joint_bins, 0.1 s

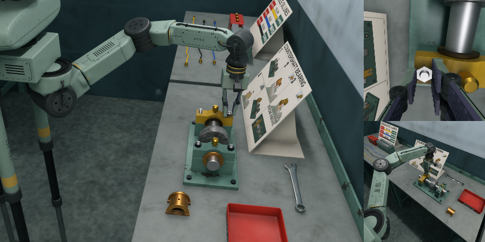R joints -51 113 90 75 -112 -96 -120, 799 108 986, 0 0 -100, -100 -8 0, 18. Torso joints 618. Base. Camera 683 -1016 1651, -3 84 -55, 99 8 6

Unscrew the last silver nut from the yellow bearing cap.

128 129 130 128 126 129 90 0 128 128 128 128
